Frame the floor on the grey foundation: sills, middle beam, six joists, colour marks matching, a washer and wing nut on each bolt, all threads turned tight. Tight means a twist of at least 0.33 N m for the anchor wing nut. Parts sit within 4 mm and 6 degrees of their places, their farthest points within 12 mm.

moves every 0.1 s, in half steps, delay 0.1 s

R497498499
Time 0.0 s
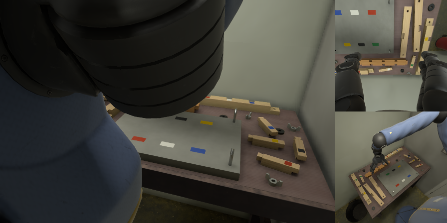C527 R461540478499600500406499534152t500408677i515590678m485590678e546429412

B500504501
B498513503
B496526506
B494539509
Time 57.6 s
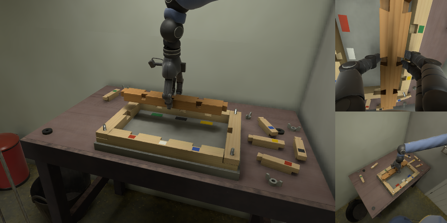C527 R508589455504599514528486595050t500463676i515536678m485535678e570468366

R511516450
R507520460
R502518477
R500512489
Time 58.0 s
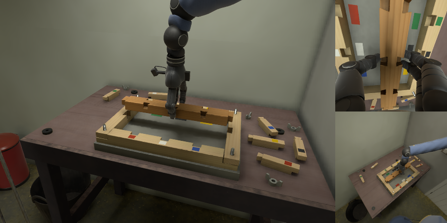C527 R511594445504599514528486595050t500463676i515536678m485536678e572470356

R498504496
R497498497
hold
hold
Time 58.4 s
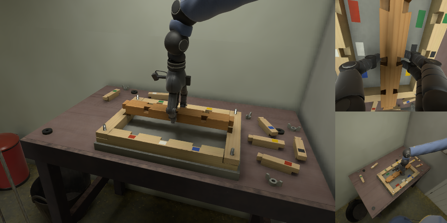C527 R511597443504599514528486595050t500463676i515536678m485536678e572471356

R496502499e499496504
R496510502497500500500
R496512502
R497508500
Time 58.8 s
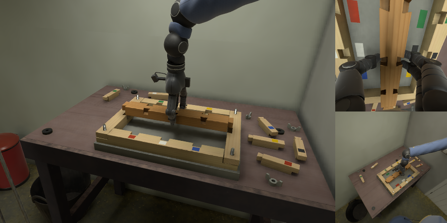C527 R511599444503599512528487595050t500463676i515536678m485536678e572471357

R498510496
R498512496
R497512497
R496508499
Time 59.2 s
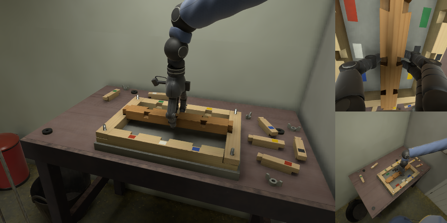C527 R511602444504599512528487595050t500463676i515536678m485536678e572472358

R494506497
R494504497
R496502499
hold
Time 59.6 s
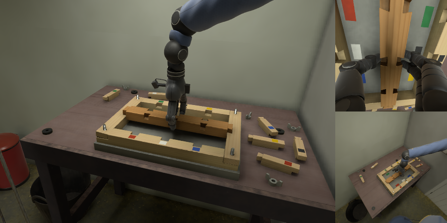C527 R511604444503599512528487595050t500463676i515536677m485536678e571473359

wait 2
R494500497
R497504497
R497506497
R497508497500500500500
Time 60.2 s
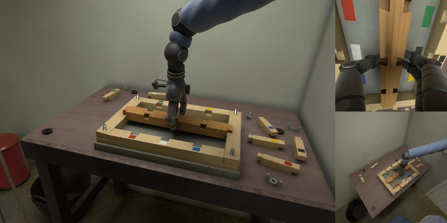C527 R511605444503599512528487595050t500463676i515536677m485536678e571474358

R497508497
hold
hold
hold
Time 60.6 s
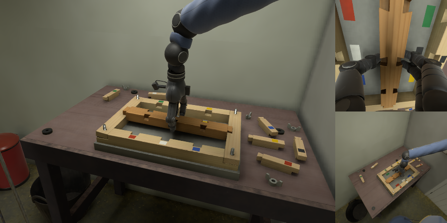C527 R511606444503599513528487595050t500463676i515535677m485535678e571474358

R497506497
R497510497
R497514497
R497516497
R497516497
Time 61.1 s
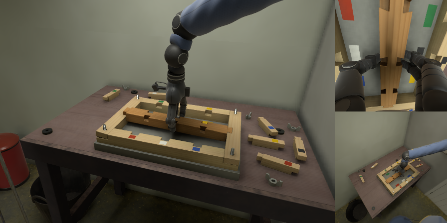C527 R511607444503599513528487595050t500463676i515535677m485535678e571475358

R498512496
R498508496
hold
hold
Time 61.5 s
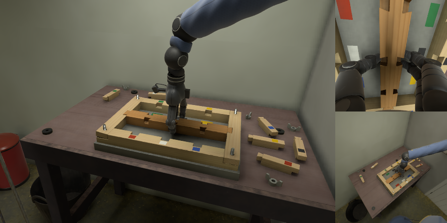C527 R511609444503599512528487595050t500463676i515535677m485535678e571476359

R497504497
R497506497t500523493i500482496m500482496
R497502497t500508498i500494499m500494499
R497498497t500499500i500501500m500501500
Rt500498500i500502500m500502500
R498496496t500497500i500503500m500503500
R498488496t500496500i500504500m500504500
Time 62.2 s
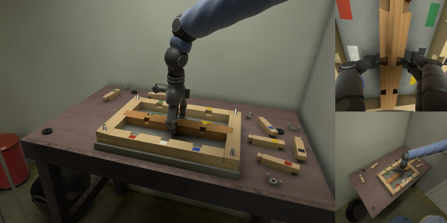C527 R511609444503599512528487595054t500461676i515538678m485538678e571476359

R497474497t500491500i500509500m500510500
R496452499m500508500e505478491
R501430499e508466486
R520416496e513460468
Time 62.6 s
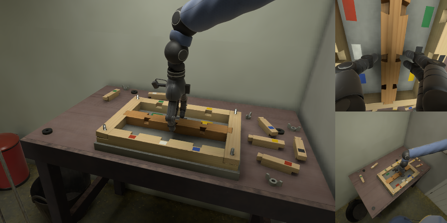C527 R511602443503599513528487595071t500453676i515546678m485546678e571474358

R542416493497502500500t500499501
R572438490496502502500t500500501
R593466488496502502500t500504501i500496501m500496501
R606488486494502500500t500512500i500488500m500488500
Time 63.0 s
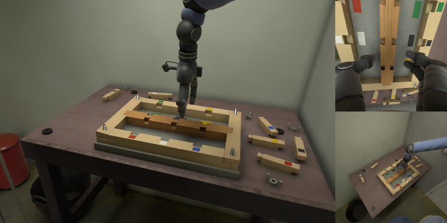C527 R522588442503599511529489595073t500452677i515547678m485547678e574466349

R608496486494502500500t500512500i500488500m500488500e508488453
R606498486494502500500t500507500i500494500m500494500e507490457
R604496485t500508498i500494499m500494499e504492463
R604496485497502500500t500503500i500497500m500497500e503496470
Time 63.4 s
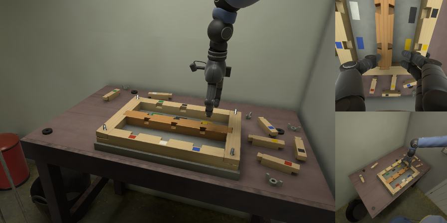C527 R545587439501600507530492595051t500463677i515536678m485536678e576463339

R607496484496502502500t500508498i500494499m500494499e503494473
R601500485496502502500t500517495i500487497m500487497e502498483
R600502486496502499500t500503500i500498500m500498500
R596508485496502499500t500494502i500503501m500503501
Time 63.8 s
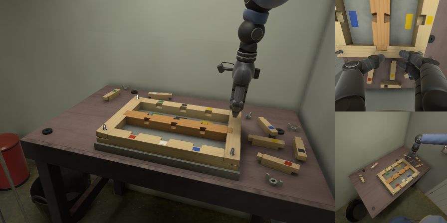C527 R567588436500600504531496595029t500476673i515527676m485527676e577462333

R590514488496502499500i500506502m500506502
R583524487
R573534489499500499500
R559544489499500499500e497512524
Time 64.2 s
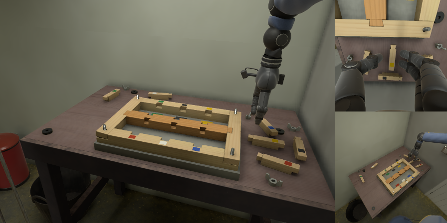C527 R586592434500600502532499595042t500467676i515532678m485532678e577463332

R545552493499502499500
R528552496499502499500
R514548497
R506532497
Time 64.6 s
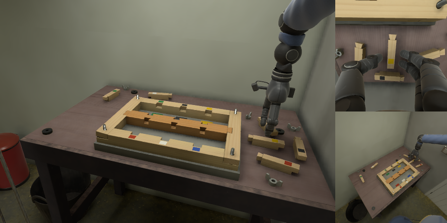C527 R595604432499600500533500594043t500466676i515532678m485532678e576466337

R498520496
hold
hold
R497496500
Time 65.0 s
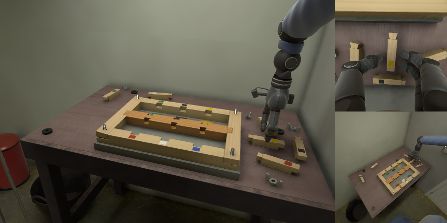C527 R596608432500600500533500594043t500466676i515532678m485532678e576468339

hold
hold
hold
R499506499
R500520497
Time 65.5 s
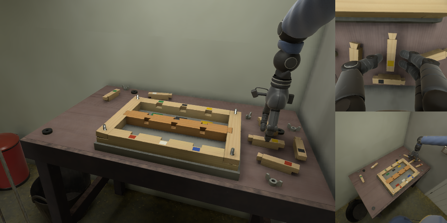C527 R596608432500600500533500594043t500466676i515532678m485532678e576468339

R499534499499498499500
R499540499t500504500i500496500m500496500
R497532500501500499500t500512500i500489500m500488500
R497520497i500489500m500488500
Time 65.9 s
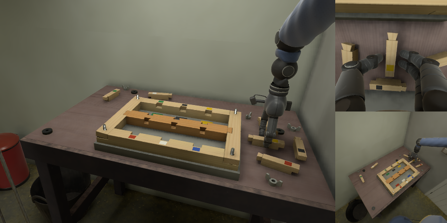C527 R596616433500600500532500595039t500468676i515530678m485530678e575471342

R497508497t500511500i500488500m500488500
Rt500506498i500496499m500495499
Rt500516493i500489496m500488495
Rt500526487i500481492m500480491
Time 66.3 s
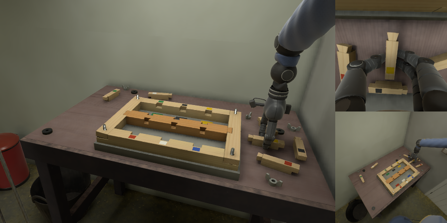C527 R596618432500600500533499595023t500477677i515522678m485522679e575473342

Rt500527486i500479491m500479490
Rt500528487i500478491m500477491
R497490497e499496507
R497480497
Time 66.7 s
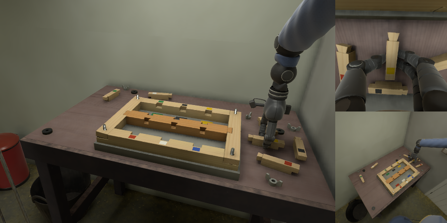C527 R596618432500600500533499595020t500479675i515522678m485521678e575473342

R496458499500498500500
R494434500500496500500
R486412506500490500500
R473402508500480500500
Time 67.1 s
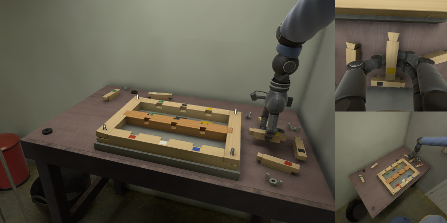C527 R596609433501600501530499595020t500479675i515522678m485521678e576469339

R461412513499470501500
R455434516499464501500e502480513
R453462519497462500500e498486520
R453478519499460499500e498492523
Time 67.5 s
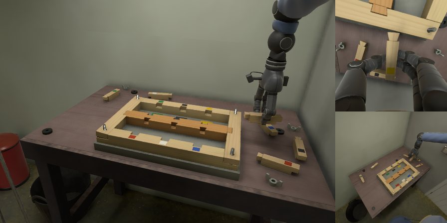C527 R588593436500600501509499600020t500479675i515522678m485521678e576463336

R453488519500460500500
R453494516499462501500
R451494518499462501500
R451496517500462500500
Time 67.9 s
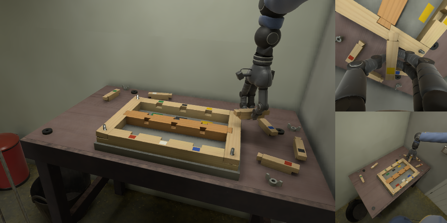C527 R579592439500600500481500598020t500479675i515522678m485521678e576462339

R451496518500460500500
R453496516500460500500
R451496518500462503500
R453496516500462503500e495498528
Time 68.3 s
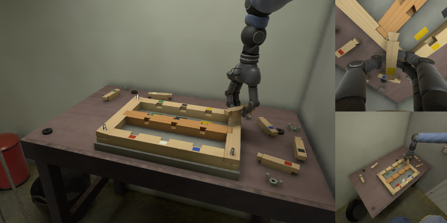C527 R569592443501600500454500589020t500479675i515522678m485521678e576462344

R451496518500460500500e494496533
R451496517501460499500
R453498516500462500500
R453498516500462500500
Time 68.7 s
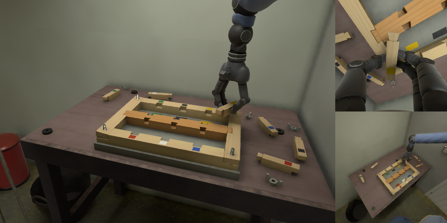C527 R560592447500600500431500572020t500479675i515522678m485521678e575461349

R454498517500462500500
R451498517501462501500
R453502516501462501500
R457506514500464500500e492500536
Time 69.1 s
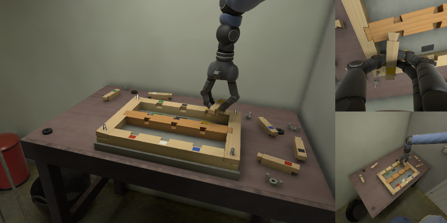C527 R550592451500600501414500550020t500479675i515522678m485521678e573462354

R464510513500468500500
R468512511500476500500
R478516504500484500500
R485518502500490500500
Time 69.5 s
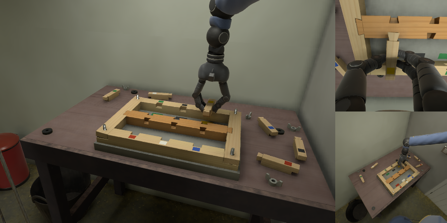C527 R543595454500600500405500531020t500479675i515522678m485521678e572462360

R493512502
hold
hold
hold
R499500499500500503500
